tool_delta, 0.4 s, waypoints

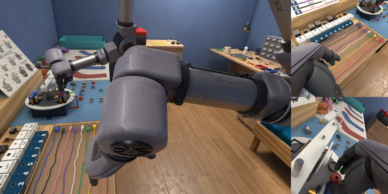R -433 424 885, -10 99 3, -12 -4 99, 29, tips 15 25 124, 22 69 125, 5 68 125, -11 40 66, -27 37 60. L -30 300 288, 38 81 45, 93 -32 -19, 96, tips 15 12 123, 26 -105 124, 5 -106 125, -16 -106 122, -40 -102 103. Base. Camera 568, 2 46 89, 100 -5 0

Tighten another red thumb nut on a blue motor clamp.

R499500503499504425490t500503499i500495500m500495500r500500500l500500500 L500500500500500500500 B500500500
